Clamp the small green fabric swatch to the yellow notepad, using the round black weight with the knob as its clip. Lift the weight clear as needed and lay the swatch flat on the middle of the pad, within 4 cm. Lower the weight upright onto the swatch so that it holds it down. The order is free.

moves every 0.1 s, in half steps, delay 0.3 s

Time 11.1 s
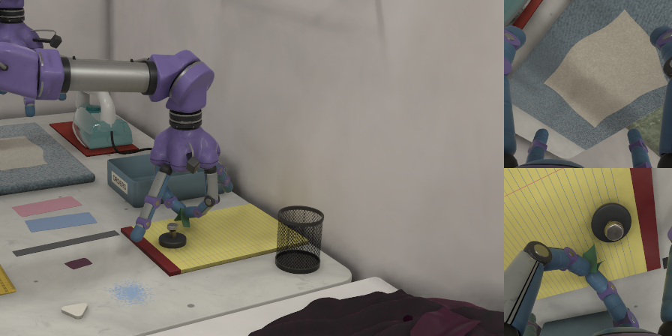C519 R473650593502600504417499556000t500490663i638500664m500510663r361500663 L366621694500600500553500415195t500610679i610500679m500390679r390500679

R500516500
R503514498
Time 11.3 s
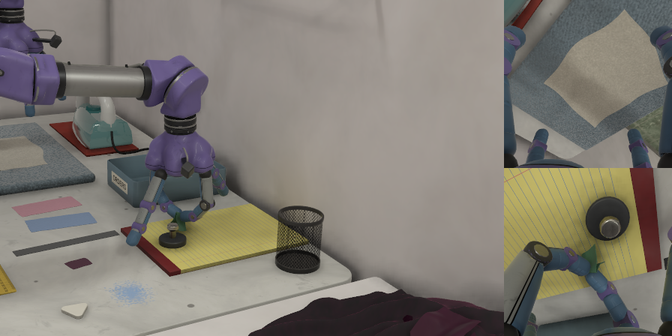C519 R472651594502600504417500556000t500490663i638500664m500510663r361500663 L367621694500600500553500415195t500610679i610500679m500390679r390500679

R505512497
R505512497
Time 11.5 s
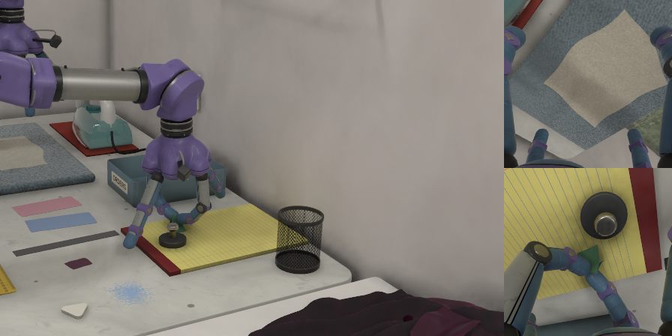C519 R470654595502600504417500556000t500490663i638500664m500510663r361500663 L366621694500600500553500415195t500610679i610500679m500390679r390500679

R503510498
R502508499
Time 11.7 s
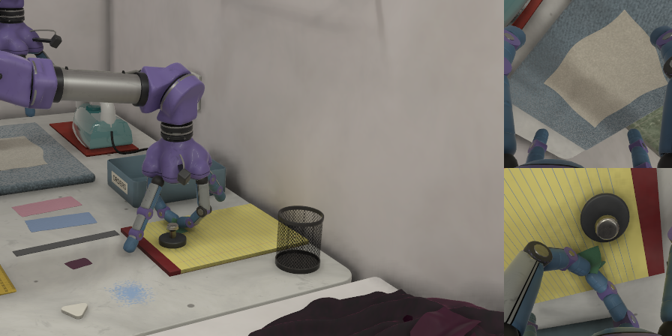C519 R471655594502600504417500556000t500490663i638500664m500510663r361500663 L366621694500600500553500415195t500610679i610500679m500390679r390500679

hold
hold
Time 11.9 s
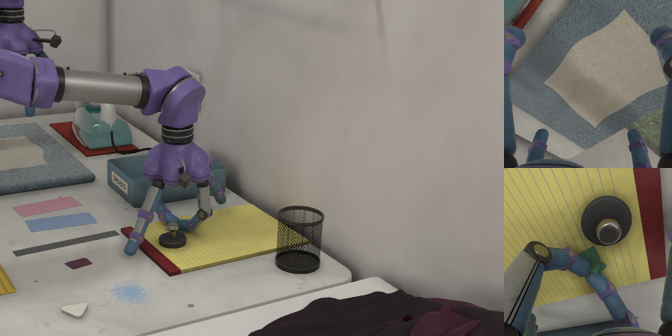C519 R471656594502600504417500556000t500490663i638500664m500510663r361500663 L366621694500600500553500415195t500610679i610500679m500390679r390500679

hold
Ri505500496
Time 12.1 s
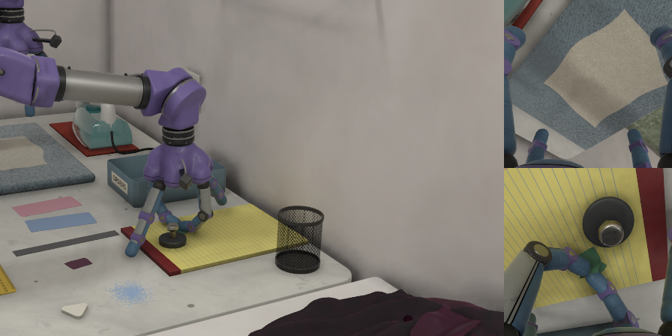C519 R472656594503600504417500556000t500490663i638500664m500510662r361500663 L366621694500600500553500415195t500610679i610500679m500390679r390500679

Rt500498500m500502500r499500499
Rt500489501i505500496m500511501r496500497
Rt500482500i505500496m500519501r494500495
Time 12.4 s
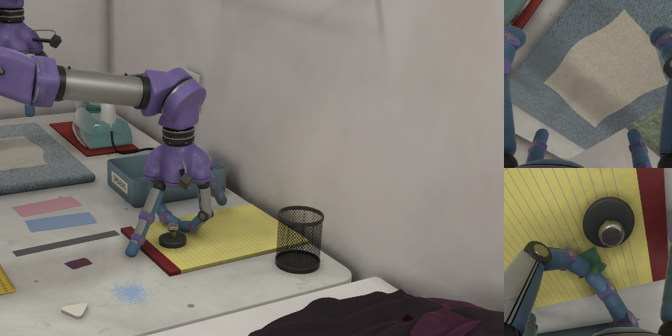C519 R472656594503600504417500556000t500490663i639500664m500510662r361500663 L366621694500600500553500415195t500610679i610500679m500390679r390500679

Rt500481501m500519501r494500495
Rt500484501m501517501r497500497
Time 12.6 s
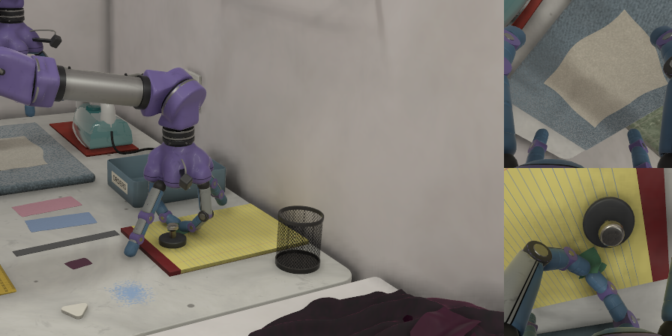C519 R472657594503600504417500556003t500488662i642500661m500511662r360500662 L366621694500600500553500415195t500610679i610500679m500390679r390500679

Rt500490501m501512501
Rt500493501m501509501
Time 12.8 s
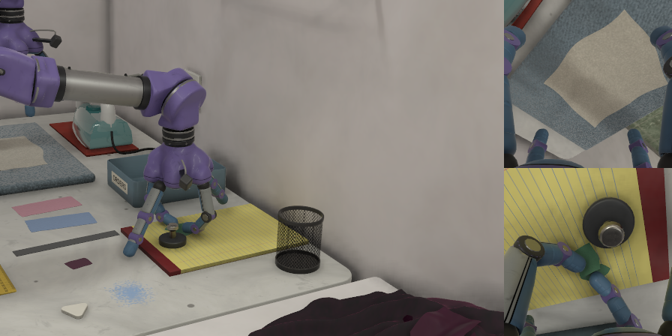C519 R472657594503600504417500556028t500475662i645500659m500523662r356500659 L366621694500600500553500415195t500610679i610500679m500390679r390500679

Rt500493502m500506501
Rt500498501i498500502m500499500r502500502
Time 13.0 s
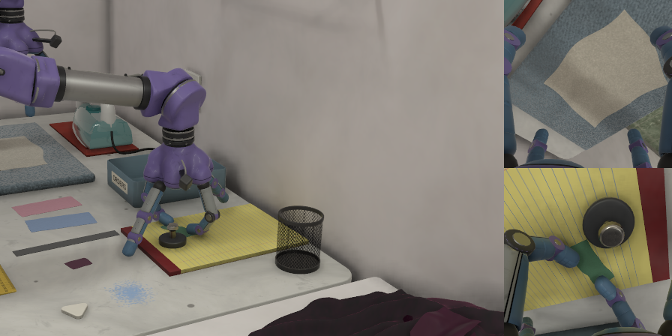C519 R472657594503600504417500556042t500469662i646500658m500530662r355500658 L366621694500600500553500415195t500610679i610500679m500390679r390500679

Rt500500501i497500503r504500504
R500486500m500496500r505500504
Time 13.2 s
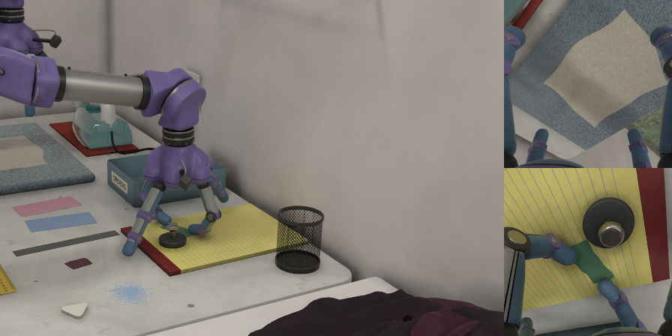C519 R472657594503600504417500556048t500466662i646500658m500534662r354500658 L366621694500600500553500415195t500610679i610500679m500390679r390500679

R500466500t500501501r504500504
R502456499498490494500i499500501
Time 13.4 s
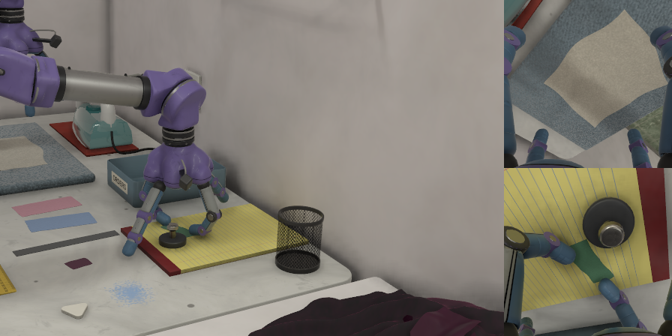C519 R472657594503600504417500556047t500466662i645500659m500533662r356500659 L366621694500600500553500415195t500610679i610500679m500390679r390500679

R502458499494480487500t500502500i503500497m500499501r495500496
R502468499493474483500t500501500i502500498r496500497
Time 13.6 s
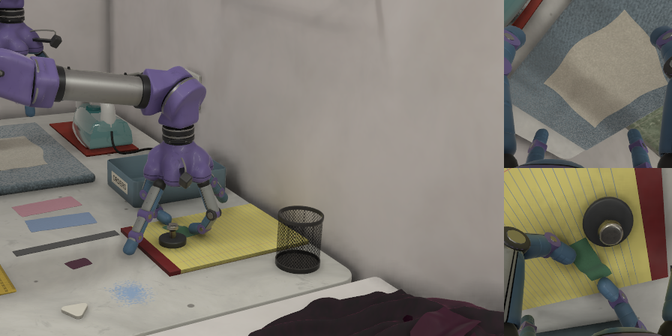C519 R472653594503600504417500556045t500466663i643500660m500531662r359500662 L366621694500600500553500415195t500610679i610500679m500390679r390500679

R504476499492472481500i501500499r498500498
R505482497492472481500t500499500i503500497r498500498
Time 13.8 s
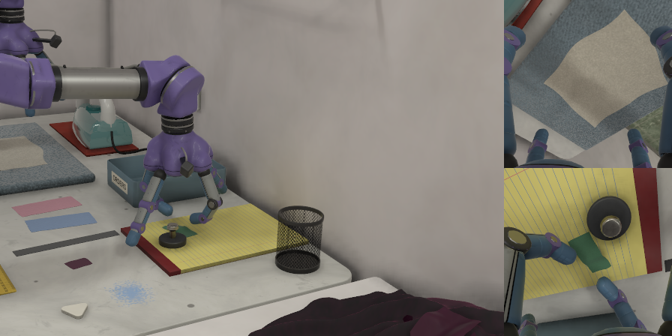C519 R472649594507600502413505550043t500467663i643500660m500530662r358500661 L366621694500600500553500415195t500610679i610500679m500390679r390500679

R504480499493470478500i502500498m500499500r501500500
R503480498493470478500i501500499r502500502
